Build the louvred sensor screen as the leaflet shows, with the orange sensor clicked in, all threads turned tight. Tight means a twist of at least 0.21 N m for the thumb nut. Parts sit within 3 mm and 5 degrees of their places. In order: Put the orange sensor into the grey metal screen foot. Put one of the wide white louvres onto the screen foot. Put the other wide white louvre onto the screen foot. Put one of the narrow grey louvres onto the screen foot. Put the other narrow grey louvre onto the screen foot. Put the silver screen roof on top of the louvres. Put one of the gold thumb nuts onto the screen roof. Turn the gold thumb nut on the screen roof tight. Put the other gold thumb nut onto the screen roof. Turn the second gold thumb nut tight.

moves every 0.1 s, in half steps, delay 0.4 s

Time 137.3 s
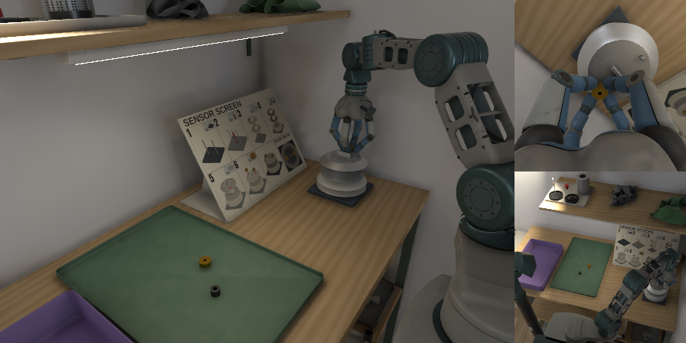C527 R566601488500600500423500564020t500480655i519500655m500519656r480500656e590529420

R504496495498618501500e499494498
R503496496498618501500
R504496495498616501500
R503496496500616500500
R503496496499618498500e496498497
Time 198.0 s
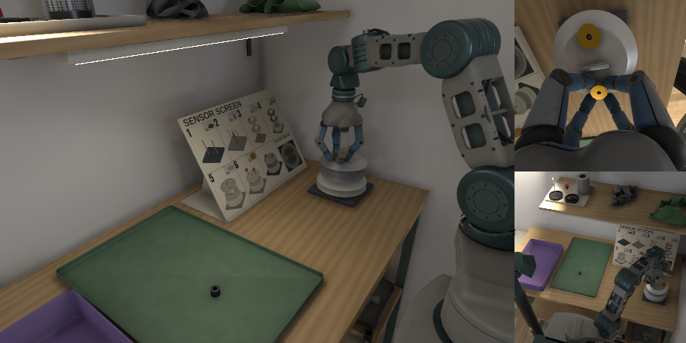C527 R554601472500600500490500401026t500475657i521500658m500521657r477500658e588523410

R503496501500620500500t500526485i465500474m500466475r538500472e497498499
R503496501499618498500i464500473m500465474
R505496502499618498500
R504496500500620500500
R506496499500620500500
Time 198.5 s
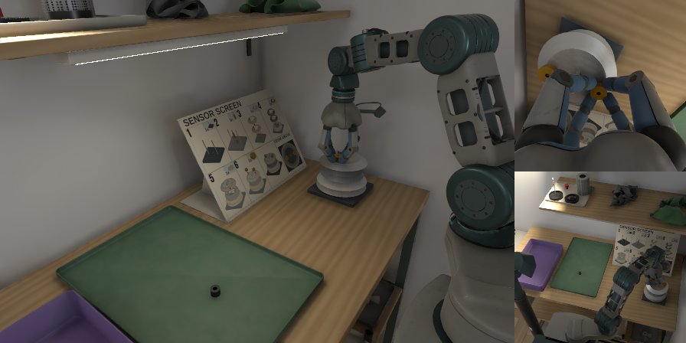C527 R553601472500600500404500472020t500479656i518500656m500518656r478500657e586521409

R506496499498620501500e498498501
R506496499498620501500
R507496496500620500500
R507496496499620498500
R507496496498618501500
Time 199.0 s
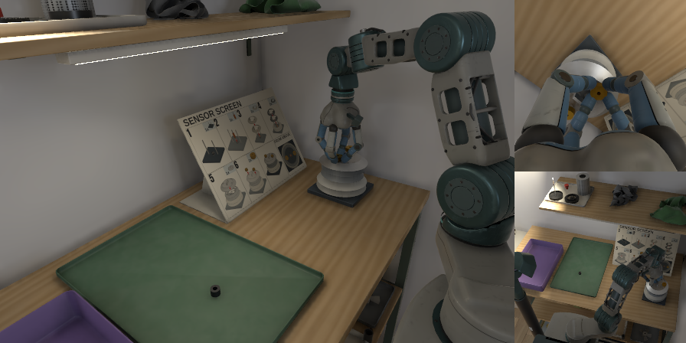C527 R553601472500600500431500572020t500479656i518500656m500518656r479500657e584520408

R506496494498618501500e499496498
R506496494500620500500
R505496493500620500500
R503496494500620500500
R501496493498618501500
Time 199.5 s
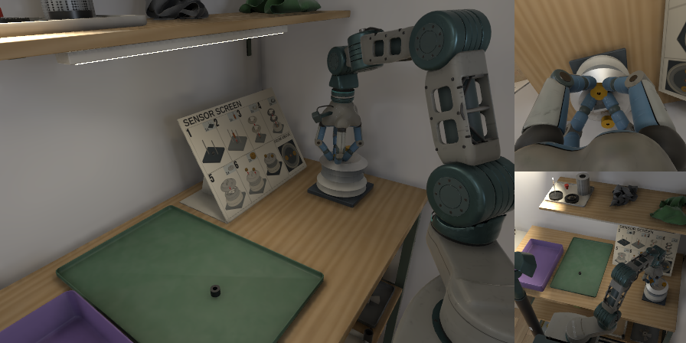C527 R553601473500600500521500598021t500479656i518500656m500518656r479500656e582519408

R501496493498618501500t500527484m499465474r538500472
R501496493500618500500e491496496
R499496494499618498500
R499496494500618500500
R497496495500618500500
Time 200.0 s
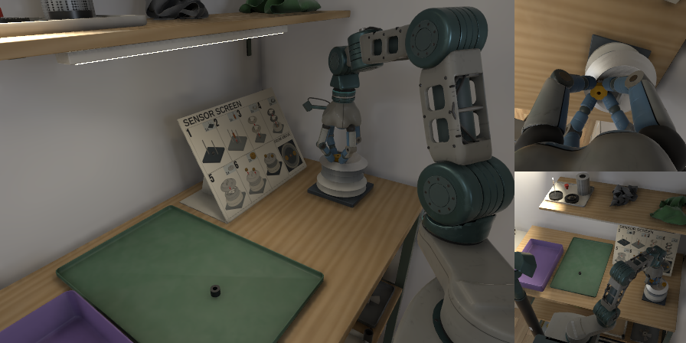C527 R554601473500600500597500525021t500478656i518500656m500518655r479500656e579518407

R497496495500610500500
R496496497499570498500i463500473m499465474r539500471
hold
hold
R499496498
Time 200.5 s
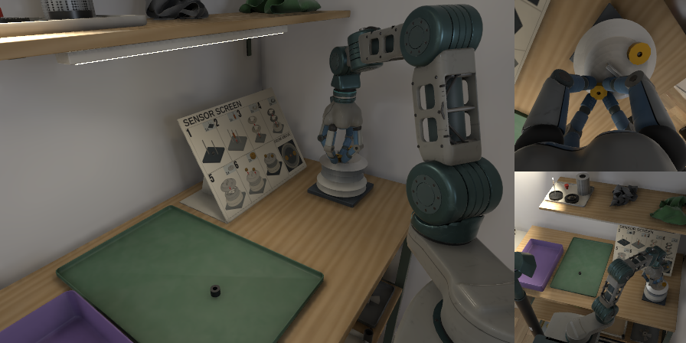C527 R554601472499600500567501426020t500478656i518500656m500518655r479500656e576517406

Rt500521489i471500481m499472482r531500480
R499494498500494500500t500507497i489500495m500490495r511500495
R497492499500484500500t500499500i501500500m500501500r499500500
R497488499500458500500t500497500i503500500m500503500r497500500e513502502
R499484498500430500500t500497500i503500500m500504500r496500500
R501486497500404500500i502500499
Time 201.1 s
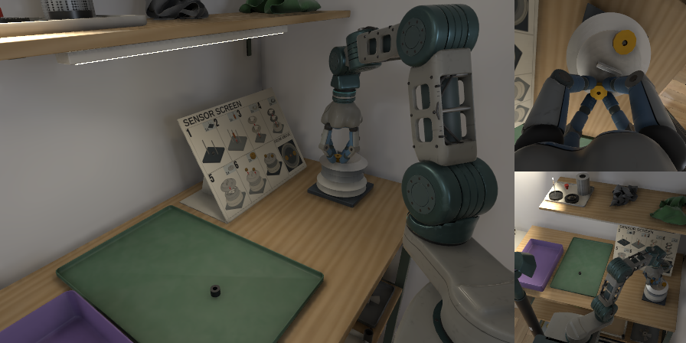C527 R554601472500600500551500414021t500478656i518500656m500518656r479500656e574517405

R500494500500390500500t500499500r498500500
R498498501500384500500t500499500i504500500m500504500r498500500
R500500500498382501500t500498501i504500501m500504501
R500500500500380500500i504500501m500504501r498500501
R500500500500382500500m500503501e517504507
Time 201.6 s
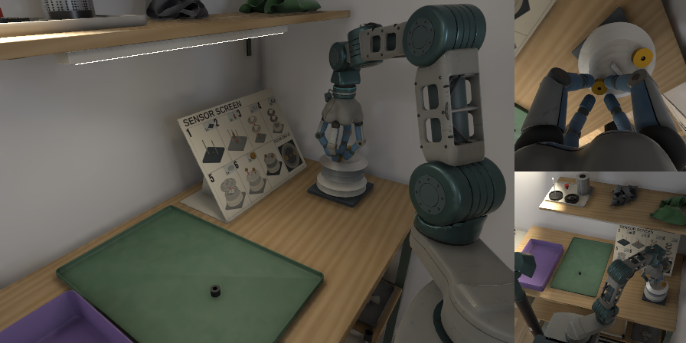C527 R554598472500600500594500466030t500474657i523500656m500523656r474500657e577517405

R500500500500382500500t500499500
R502500499500382500500
R500500500500382500500
R500498500500382500500i501500500
R500500500500382500500
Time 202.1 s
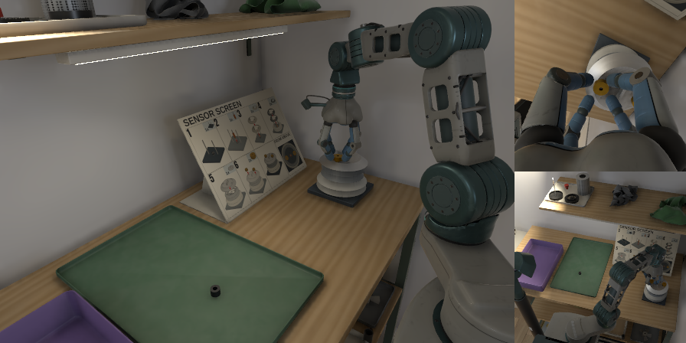C527 R554598472500600500573500568036t500472658i528500657m500528657r472500658e581518407

R500500500500382500500
R500500500500382500500e513508507
R500500500500382500500
R500500500500382500500
R497500499499382498500
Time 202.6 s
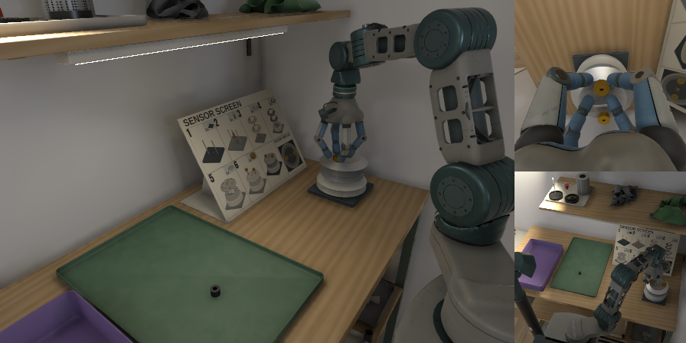C527 R554598472500600500484500599037t500472657i528500657m500528657r472500658e583518407

R500500500499382498500
R502500499500382500500
R500500500501382502500
R498500501500382500500
R500500500500382500500e509508504
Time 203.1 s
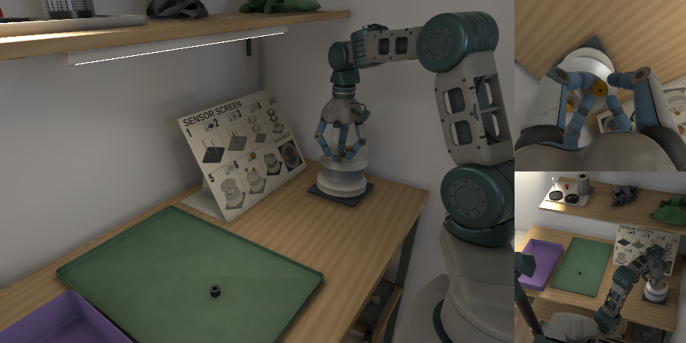C527 R554598472500600500402500521037t500472657i529500657m500528657r472500658e585520408

R500500500500382500500
R502504499500382500500
R498508501500382500500
R500510500500382500500
R502508499501390502500
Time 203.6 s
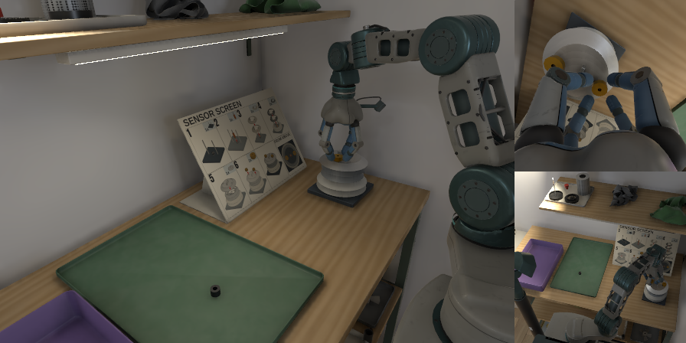C527 R554599472500600500428500430037t500472657i529500657m500528657r472500658e587521409

R500504500501430502500
hold
R497500499500496500500
hold
hold
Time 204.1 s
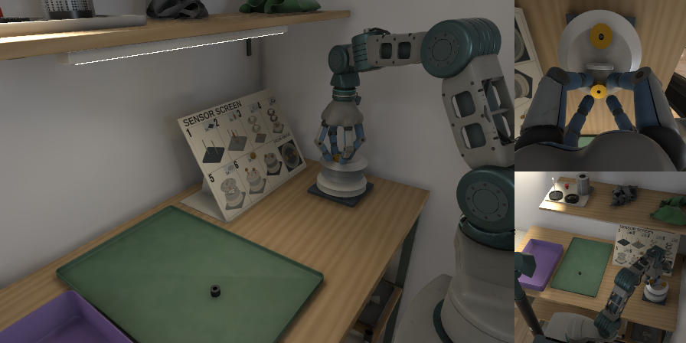C527 R554600472500600500525500403037t500472657i529500657m500528657r472500658e588522410

R500502500500502500500t500511500i489500500m500489500r511500500
R500504500500506500500t500504498i495500498m500495498r507500497
R500502500500512500500t500513494i480500491m500480491r522500490
R502500499500520500500t500522487i468500479m500468479r533500478
R502498499500538500500t500528483i461500472m500462472r540500471
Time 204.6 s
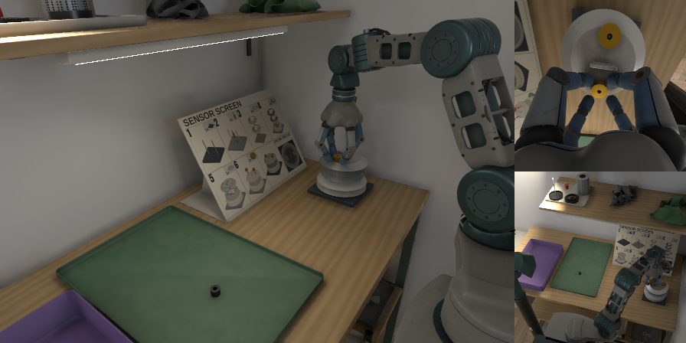C527 R554601472500600500527500404033t500474658i527500657m500526657r474500658e588522410

R502498499500560500500t500527484m500463473e502502499
R502498499500586500500i463500473
R502498499500604500500
R502498499499614498500
R502496499499616498500
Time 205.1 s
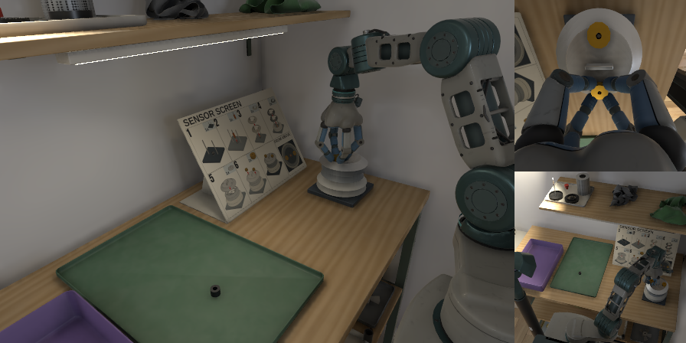C527 R554601472500600500498500400020t500479655i519500655m500518655r480500656e588522410

R504496498500616500500e500498500
R504498498500616500500
R504498498500616500500
R504496498499616498500
R504496498499616498500
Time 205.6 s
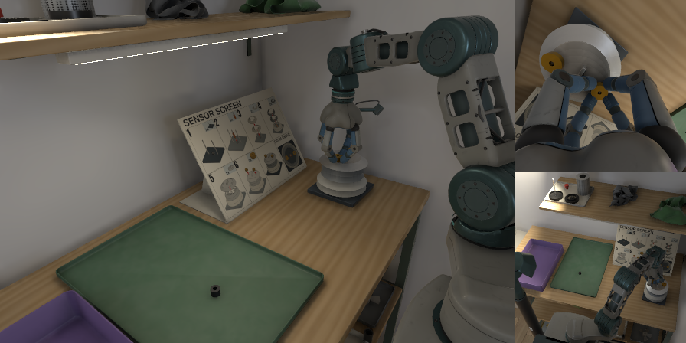C527 R553601472500600500414500449020t500479655i519500655m500518655r480500656e587521409

R505496497498616501500
R505496497500614500500
R504496495500614500500e497496499
R504496495500616500500
R504496495498616501500
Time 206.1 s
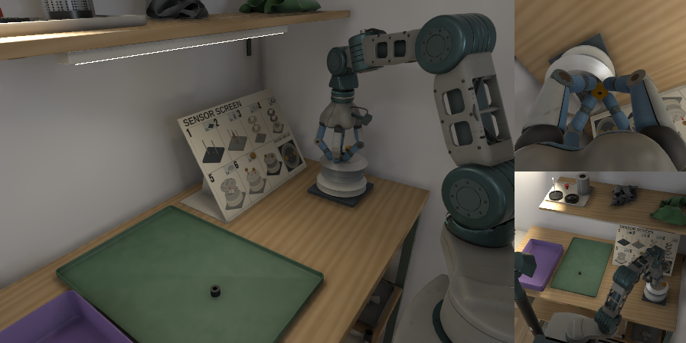C527 R553601472500600500414500550020t500480655i519500655m500519655r480500656e585520409

R503496496498616501500t500525485m500463472
R503496496498616501500
R503496496500616500500
R502496495499616498500e494496497
R502496495500616500500
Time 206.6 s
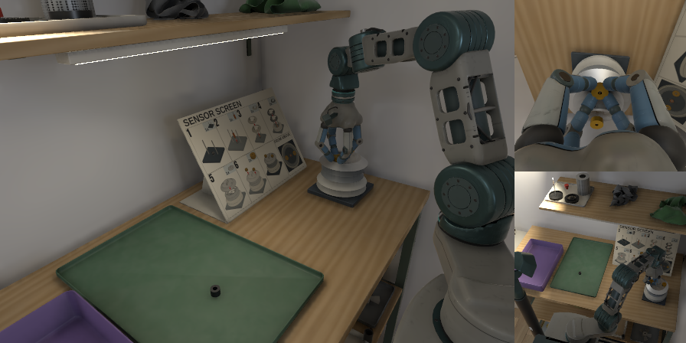C527 R553601472500600500491500600020t500480655i520500655m500519655r481500656e584519408

R503496496500616500500
R503496496500616500500
R501496497500616500500
R501496497500616500500
R501496497500618500500
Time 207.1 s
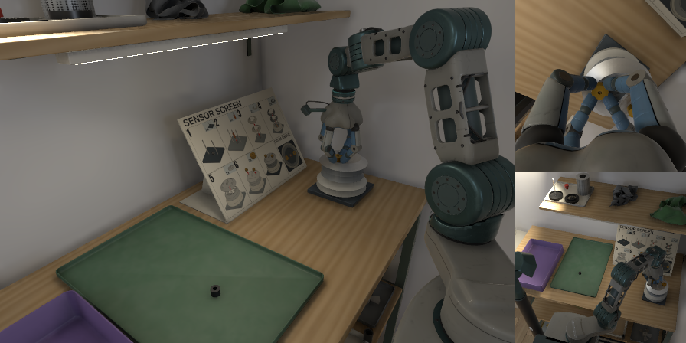C527 R554601472500600500588500548020t500479655i520500655m500518655r481500656e581518407

R501496497500618500500e491498496
R501496497500610500500
R501496497500570500500i462499472m500463471r538499472
R501496497500530500500
R502496499
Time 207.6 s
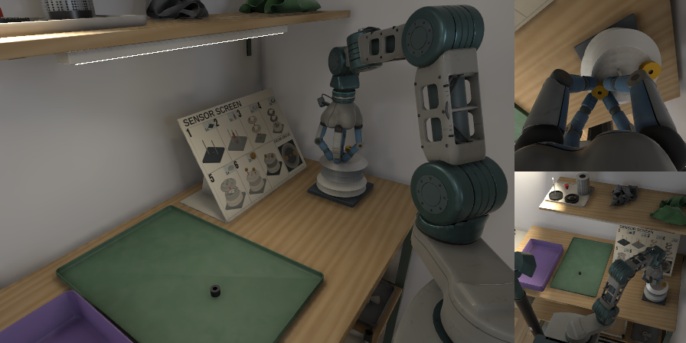C527 R554601472500600500590500457020t500479655i520500655m500518655r481500656e577517406

hold
R502496499500508500500
R502496499500526500500
R502496499502542499500
R502496499502534499500
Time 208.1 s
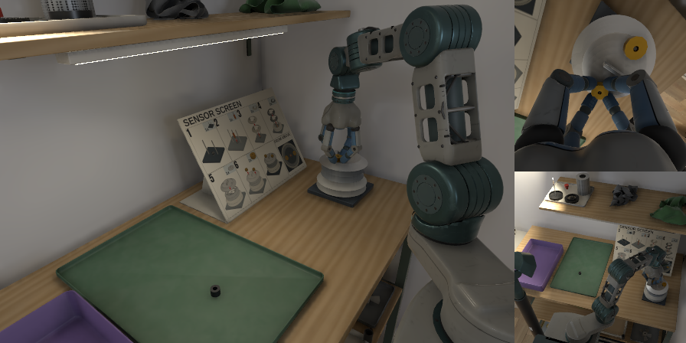C527 R554601472500600500566500425020t500479655i520500655m500518655r481500656e576517406

R502496499500518500500
hold
hold
R500494500500500500500t500520490i470499480m500470480r530499481
R500490500500490500500t500507497i489500495m500489495r511500495
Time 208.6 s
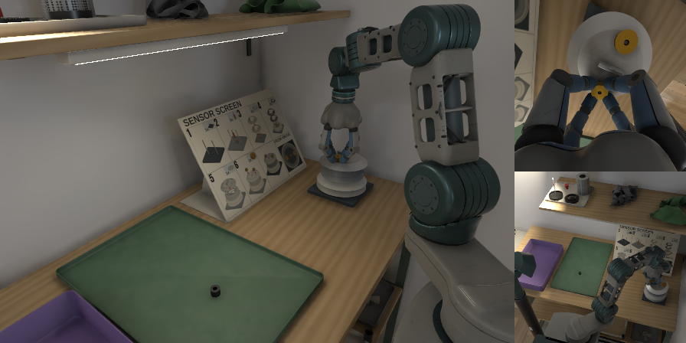C527 R554601472500600500550500414020t500479655i520500655m500518655r480500656e575517405

R500486500500464500500t500499500i501500500m500501500r499500500
R502482499500436500500t500497500i503500500m500503500r497500500
R502482499500416500500r498500499
R499492498500406500500e517502502
R498500501500404500500t500498500i503500500m500504500r497500500e518504504
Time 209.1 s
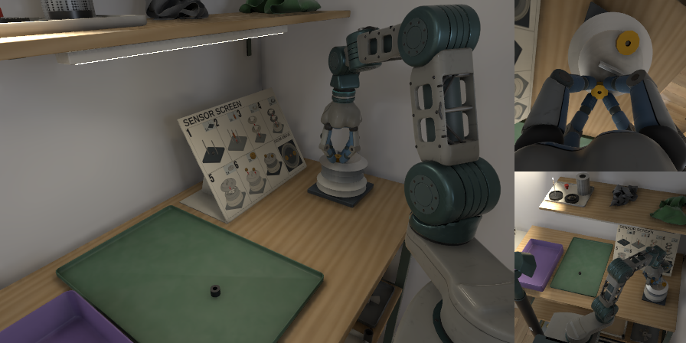C527 R554601472500600500557500418022t500478656i521500656m500519655r479500656e575517406

R500500500500402500500t500497501i504500501m500505501r496500501
R499500498500402500500i504500501m500505502r496500501
R499502498500402500500t500498501i503500501m500504502r497500501
R500506500498402501500i502500501
R500510500498402501500i502500501r498500501
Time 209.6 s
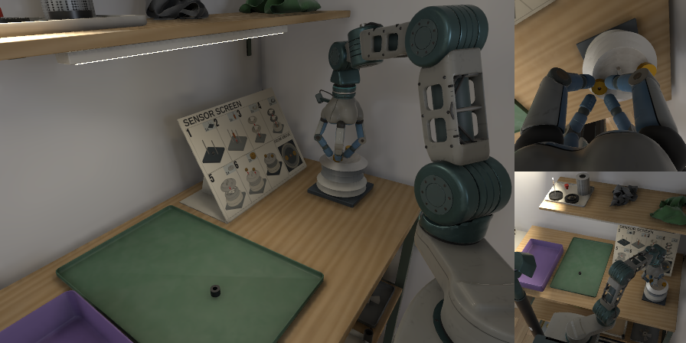C527 R554598472500600500600500493031t500474656i525500656m500524655r475500656e579517406

R500510500500400500500
R502506499500408500500t500499500
R500504500500442500500
Rm500501500
hold
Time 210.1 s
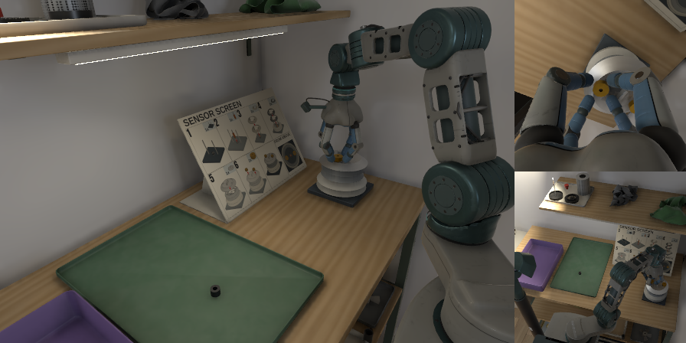C527 R554600472500600500566500575036t500472657i528500657m500527657r472500657e581518407

Rm500502501
Rt500505500i495500500m500496501r506500500
R500502500500502500500t500511500i489500500m500490501r511500500
R500504500500504500500t500504500i497500500m500498500r503500499e508502502
R500502500500510500500t500507496i487500494m500487494r513500494e506502503
R502500499500520500500t500516490i473500484m500473483r526500484
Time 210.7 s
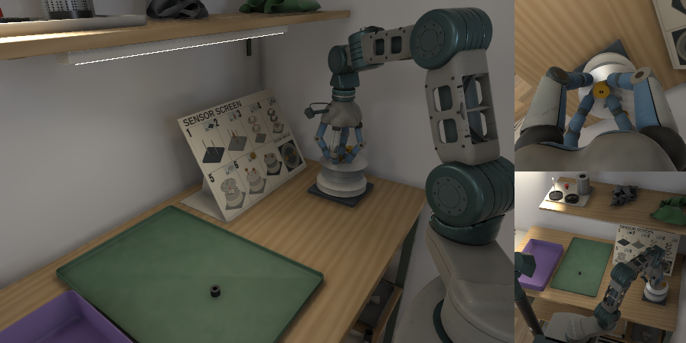C527 R554601472500600500545500589036t500472657i528500657m500527657r472500658e581518407

R500500500500540500500t500525484i460500471m500460471r538500473
R500498500500560500500t500525484i458500469m500459469r539500471
R500498500500586500500t500524485m500460470
R500498500500606500500r536500473
R500498500500616500500m500461471r537500472
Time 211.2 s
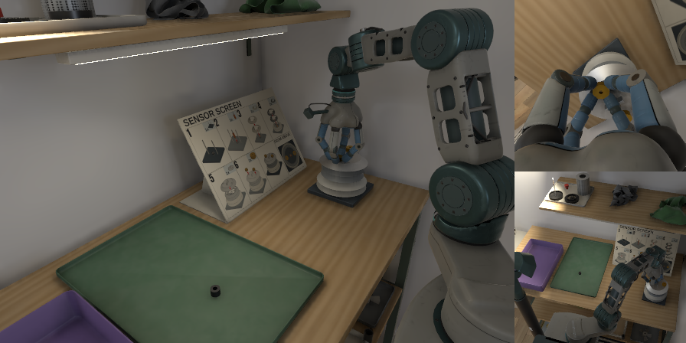C527 R554601472500600500552500585022t500480655i522500657m500521657r481500656e582518408

R502498499500612500500
R502498499500572500500
R503498501500530500500
hold
hold
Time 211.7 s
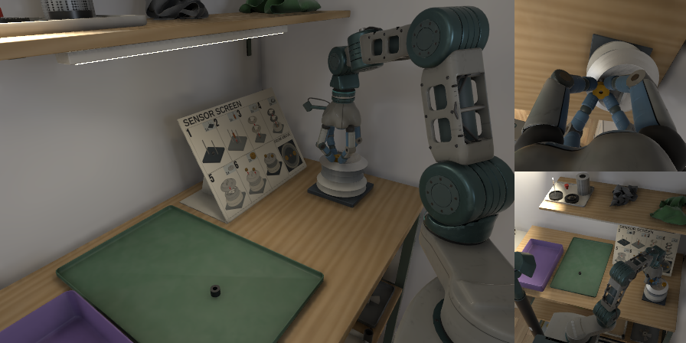C527 R554601472500600500597500522020t500481655i521500656m500520656r482500655e579517407

R503498501500526500500e504502503
R503498501500544500500
R502498504500534500500
R503498505500516500500i456500467m501463473r534500474
Rm501463472
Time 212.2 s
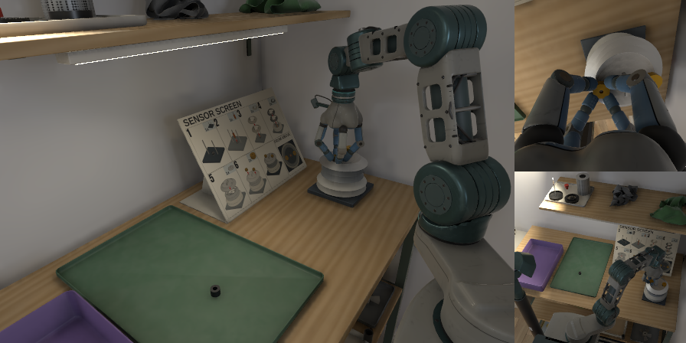C527 R553601471500600500600500490020t500481655i523500657m500520656r483500655e578517406

Rm502463472
Rt500519490i465500477m502471481r527500482
Rt500507497i487500494m501489495r510500495
Rt500499500i501500500m500501500r499500500
Rt500497500i503500500m500503500r497500500
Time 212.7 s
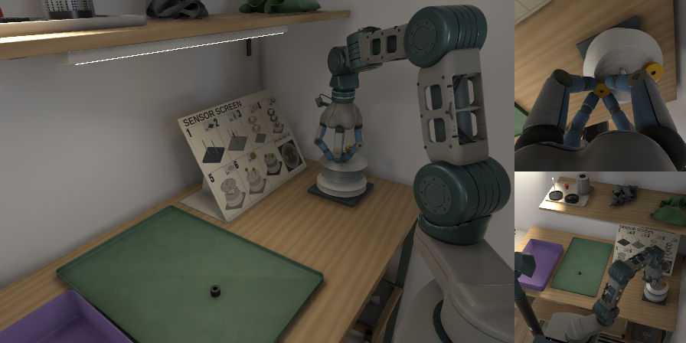C527 R553601471500600500596500472020t500480655i524500657m500519656r484500655e578517406

Rt500497500i504500500m500503500r497500500
Rt500499499i503500500r499500499
Rr501500499
R497502499
R500498500r502500499
R508480498503498501500i502500500
R520464496505496502500i501500500r502500499
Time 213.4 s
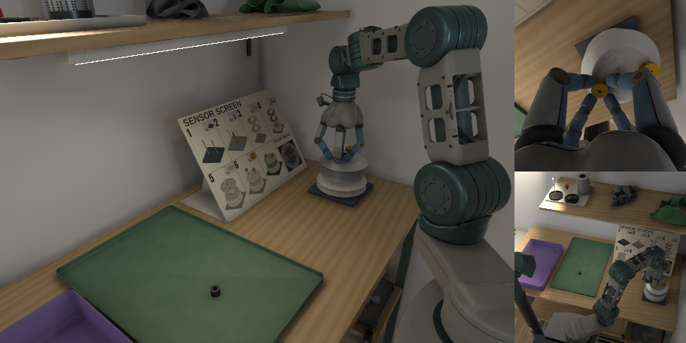C527 R554601472500600500596500470028t500475655i527500657m500523656r478500656e578517406

R543468491515490503500
R557484488523484506500t500499501m500504500r496500501
R560494486528482506500t500498502m500505501r493500502
R557498488529482503500t500497502r493500502
R553500490530482502500m500503501
R552500488530482502500r497500501
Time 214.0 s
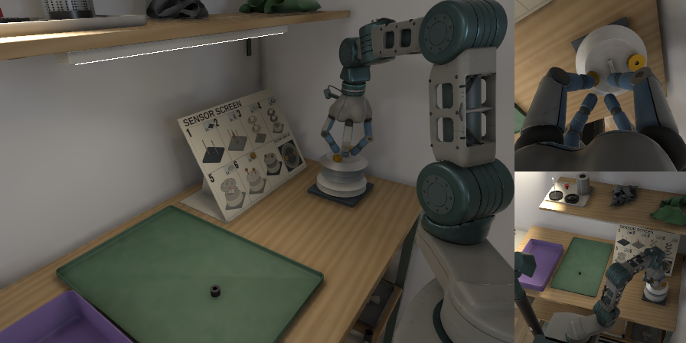C527 R560596471498600508597504476028t500475655i528500657m500523656r480500655e582515401

R552500488530482502500t500499500e549502431
R552500488530484500500
R555502489531484499500
R557502488531484499500
R555500489527486499500
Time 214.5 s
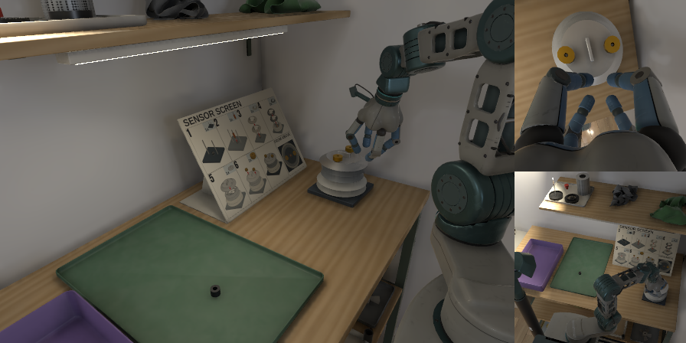C527 R576595468491593537599511497037t500472657i528500657m500528657r472500657e598512378

R549500490520490499500
R528500494511494499500
R511500499
hold
hold
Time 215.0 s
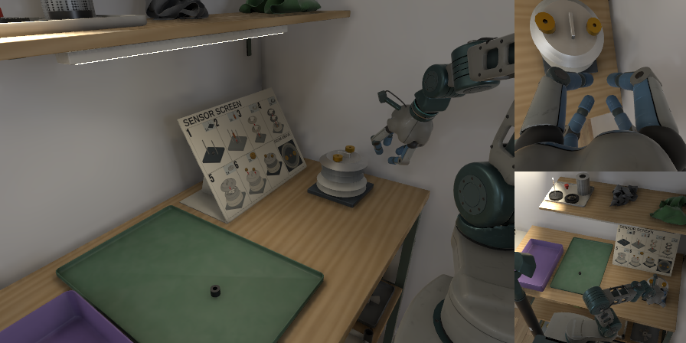C527 R590595466486581557599509512037t500472657i528500657m500528657r472500657e606514362

hold
hold
hold
hold
hold
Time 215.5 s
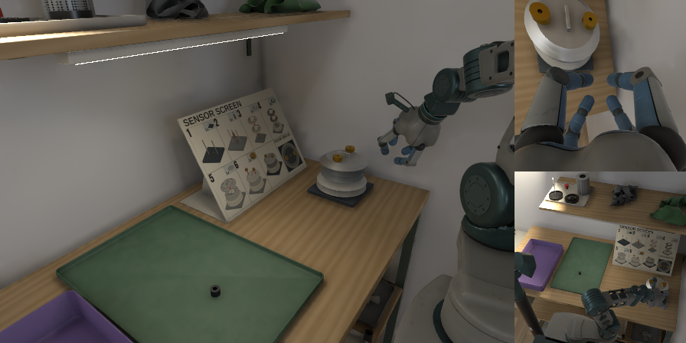C527 R591595466485580558599508513037t500472657i528500657m500528657r472500657e606514362

hold
hold
hold
hold
hold
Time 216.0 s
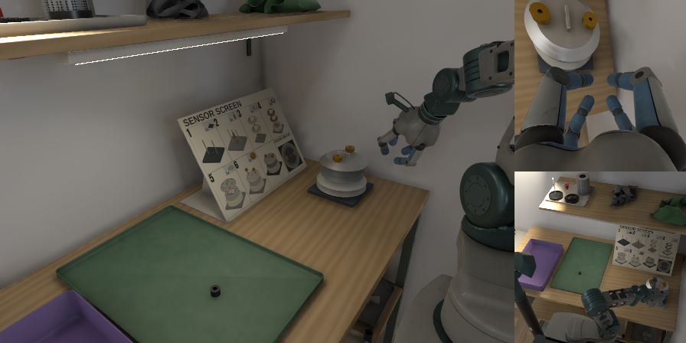C527 R591595466485580558599509513037t500472657i528500657m500528657r472500657e606514362

done
